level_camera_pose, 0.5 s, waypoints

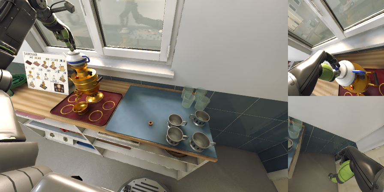R 506 241 118, 1 100 -1, 68 0 73, 38, tips 15 10 124, 15 84 125, 6 43 74, -10 40 66, -22 39 60. L -387 171 563, -3 100 4, 27 4 -96, 7, tips 15 -36 124, 24 -56 124, 6 -59 125, -10 -43 56, -22 -42 51. Base. Head 14 43. Camera 544, 0 68 73, 100 0 0
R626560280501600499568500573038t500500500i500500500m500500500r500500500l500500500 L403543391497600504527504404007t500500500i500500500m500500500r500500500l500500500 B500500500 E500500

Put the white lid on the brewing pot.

L403541391497600504527504404017t500506500i500494500m500494500l501501501
